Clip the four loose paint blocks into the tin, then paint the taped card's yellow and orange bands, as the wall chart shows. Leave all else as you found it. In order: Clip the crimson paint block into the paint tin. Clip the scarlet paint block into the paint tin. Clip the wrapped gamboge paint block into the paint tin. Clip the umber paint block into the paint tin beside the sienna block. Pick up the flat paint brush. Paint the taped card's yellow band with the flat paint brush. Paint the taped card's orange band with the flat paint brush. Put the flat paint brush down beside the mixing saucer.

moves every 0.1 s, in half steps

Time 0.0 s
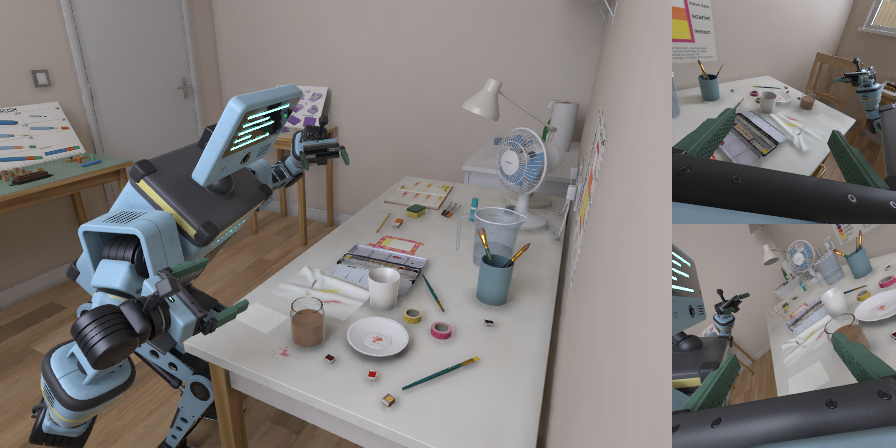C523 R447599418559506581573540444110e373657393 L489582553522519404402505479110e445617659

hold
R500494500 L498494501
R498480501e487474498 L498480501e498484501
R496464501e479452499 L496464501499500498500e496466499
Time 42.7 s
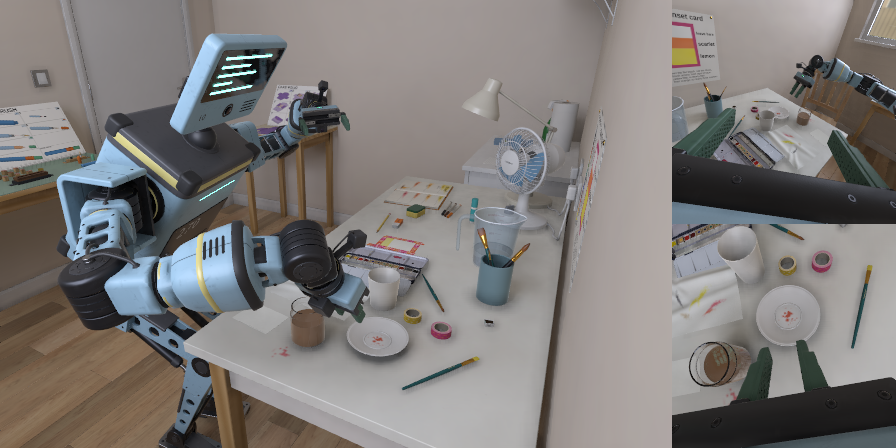C523 R505612412533582547582500442030e413582385 L489557553522519404403506478110e443588661

B540516517
B549520521
B554522523
B555523523
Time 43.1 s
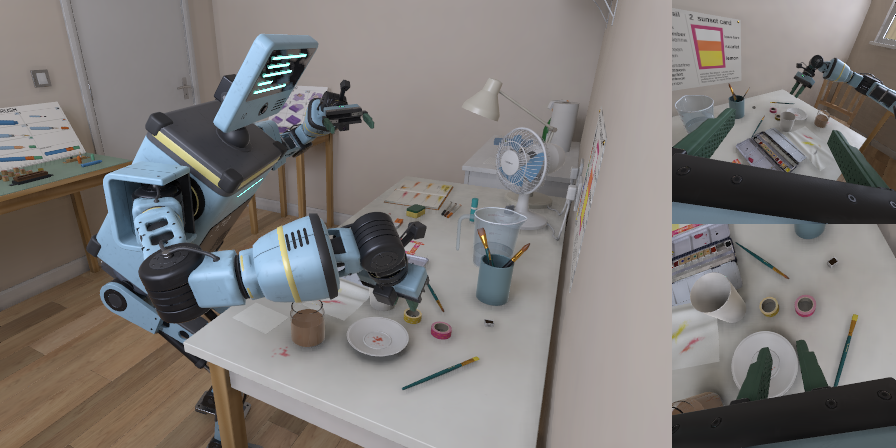C523 R531613422531582548584500446030e443582391 L508557562527519406404505473110e457588667

B552522522
B546519520
B536514516
B523509510
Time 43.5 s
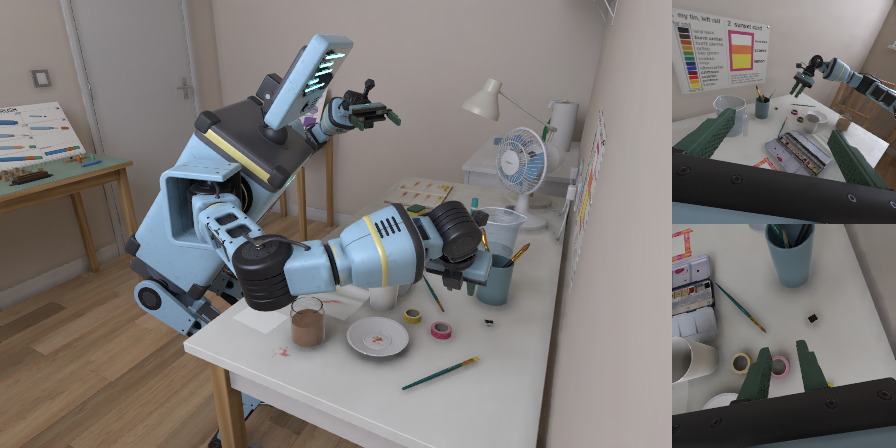C523 R563613437527582550588500453030e473582398 L531557575534519408406505467110e470588674

B510504504
hold
hold
hold
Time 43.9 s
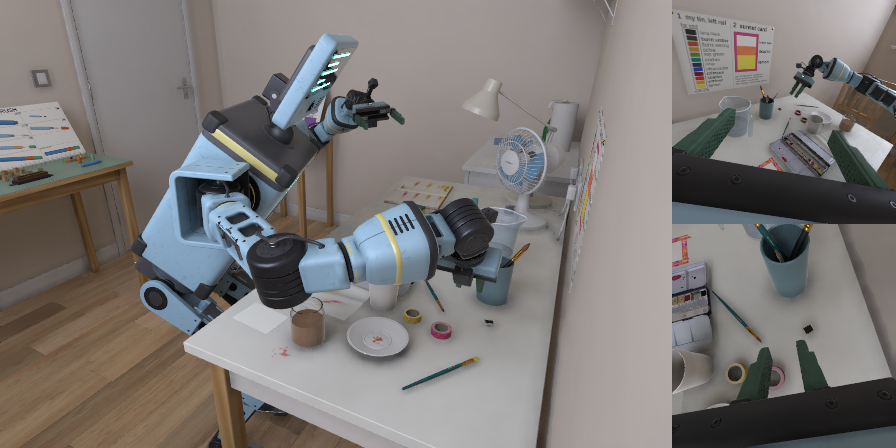C523 R566612438527582550588500453030e476582399 L532557576534519408406505466110e471588675

hold
hold
hold
R508508501500498500500
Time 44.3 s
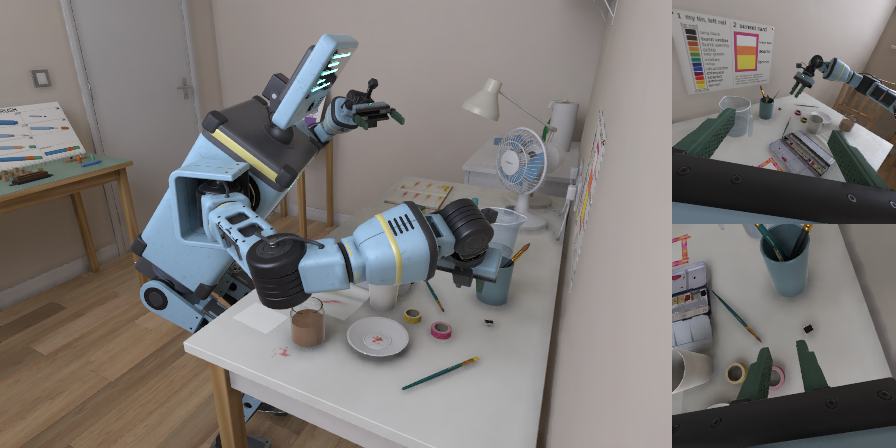C523 R566613438527582550588500453030e476582399 L532557576534519408406505466110e471588675

R518520501500494500500
R536536499500482500500
R551548499500470500500
R553560500500468500500
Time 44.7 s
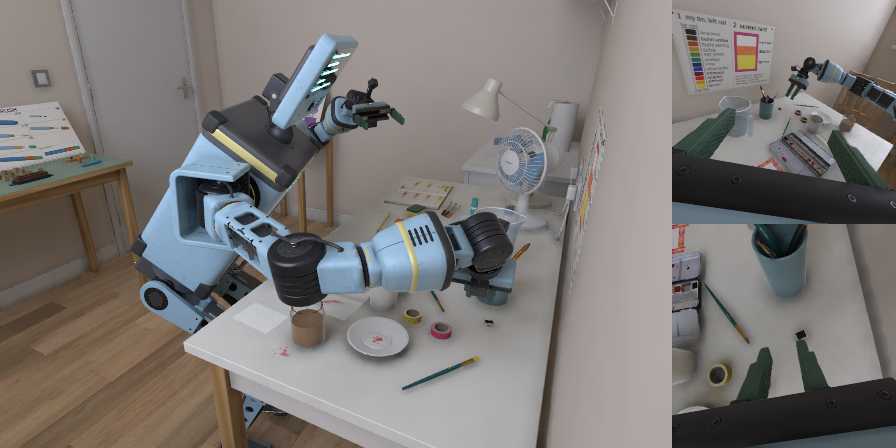C523 R571618438522582553592500462030e486585405 L532557576534519408406505466110e471588675

R545564502500470500500
R529552501500478500500
R513536502
R504518499
